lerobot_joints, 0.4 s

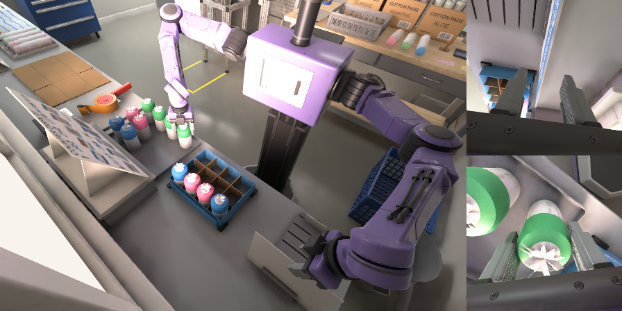R joints 142 76 18 133 -74 -80 32, 358 -307 93, 0 0 -100, -66 75 0, 64. L joints 105 47 77 60 -26 -110 -45, 610 328 271, -2 -33 -95, 100 -6 0, 45. Torso joints 775. Base. Camera 829 268 808, -53 -35 -77, -59 81 5
{"right_j1.pos": 141.5, "right_j2.pos": 76.4, "right_j3.pos": 18.1, "right_j4.pos": 132.6, "right_j5.pos": -73.9, "right_j6.pos": -79.5, "right_j7.pos": 31.7, "right_grip.pos": 68, "left_j1.pos": 105.3, "left_j2.pos": 47.2, "left_j3.pos": 77.0, "left_j4.pos": 60.4, "left_j5.pos": -25.6, "left_j6.pos": -110.5, "left_j7.pos": -44.6, "left_grip.pos": 48, "t1.pos": 775.4, "forward.pos": 0.0, "left.pos": 0.0, "turn_left.pos": 0.0}

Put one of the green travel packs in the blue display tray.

{"right_j1.pos": 142.3, "right_j2.pos": 76.4, "right_j3.pos": 18.1, "right_j4.pos": 132.8, "right_j5.pos": -73.0, "right_j6.pos": -80.2, "right_j7.pos": 31.8, "right_grip.pos": 60, "left_j1.pos": 105.3, "left_j2.pos": 47.2, "left_j3.pos": 77.0, "left_j4.pos": 60.5, "left_j5.pos": -25.6, "left_j6.pos": -110.5, "left_j7.pos": -44.6, "left_grip.pos": 48, "t1.pos": 775.4, "forward.pos": 0.0, "left.pos": 0.0, "turn_left.pos": 0.0}
